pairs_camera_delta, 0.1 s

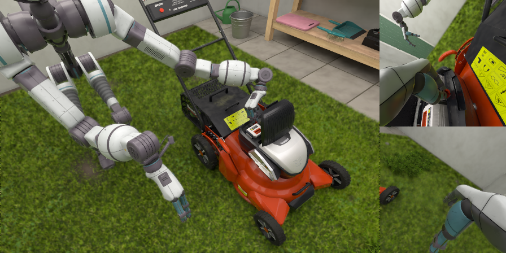R -52 274 829, 9 68 72, 54 57 -61, 119, tips 21 -14 152, 30 130 154, 6 130 155. L 380 -38 1296, 28 88 39, 73 -46 51, 0, tips 19 -48 153, 25 -67 154, 9 -56 79. Camera 1334, -9 -68 -72

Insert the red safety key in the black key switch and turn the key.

R: position x=+0 y=+0 z=+0 | L: position x=-1 y=+2 z=+2 rotation rx=+0.5 ry=-0.3 rz=+0.2 grip=+1 thumb thumb_x=+4 thumb_y=-19 thumb_z=-6 index index_x=+3 index_y=+15 index_z=-6 middle middle_x=+0 middle_y=+0 middle_z=+1
